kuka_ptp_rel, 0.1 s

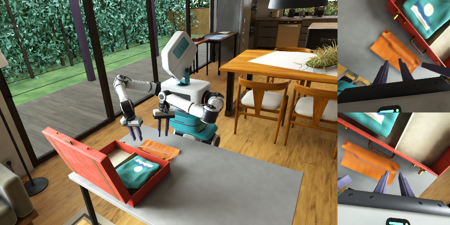R joints 117 25 -116 88 -56 83 34, 451 -123 870, -18 2 -98, 32 -95 -8, 36. L joints 100 21 -79 115 -84 96 -34, 366 23 902, 14 -6 -99, 77 -62 15, 36. Torso joints 228. Base. Camera 1317 820 1672, -71 -55 -45, -58 81 -7

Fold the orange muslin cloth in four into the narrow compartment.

R: PTP_REL {A1 -0.82, A2 -0.81, A3 -0.86, A4 -0.25, A5 -0.26, A6 -1.09, A7 3.24}
L: PTP_REL {A1 0.01, A2 -1.84, A3 -0.36, A4 -0.64, A5 -0.66, A6 -0.05, A7 -2.57}
